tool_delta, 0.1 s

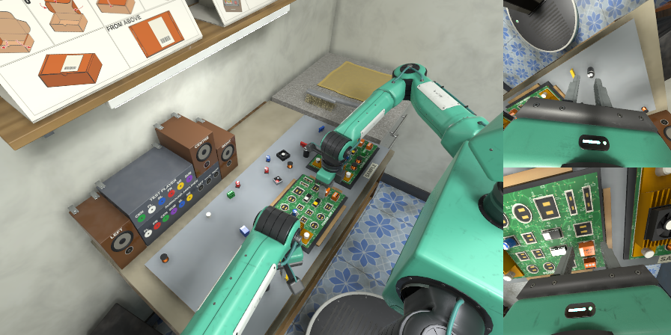R 227 810 645, 0 100 0, 62 0 78, 52. L 28 699 297, 0 100 0, -98 0 -18, 29. Base. Camera 867, -3 73 68, 100 4 0

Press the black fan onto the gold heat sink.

R502501469501500499500 L500500500 B500500500
